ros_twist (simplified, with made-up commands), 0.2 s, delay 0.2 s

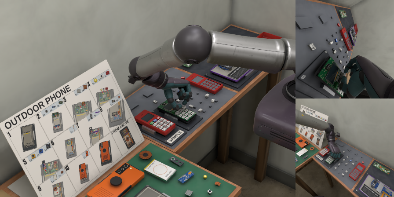R 464 43 37, -53 0 -85, -2 -100 1, 3, tips 18 33 107, 19 58 108, 7 45 65, -10 42 58, -22 41 52. Base. Camera -335 1189 1071, 52 -62 -58, -78 -63 -2

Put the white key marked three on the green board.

twist: {linear: {x: 0.000, y: 0.000, z: 0.000}, angular: {x: 0.00, y: 0.00, z: 0.00}}
gripper: {position: 0.000}
thumb: {thumb_x: 0.000, thumb_y: 0.000, thumb_z: 0.000}
index: {index_x: 0.000, index_y: 0.000, index_z: 0.000}
middle: {middle_x: 0.000, middle_y: 0.000, middle_z: 0.000}
ring: {ring_x: 0.000, ring_y: 0.000, ring_z: 0.000}
little: {little_x: 0.000, little_y: 0.000, little_z: 0.000}
cmd_vel: {linear: {x: 0.000, y: 0.000}, angular: {z: 0.00}}
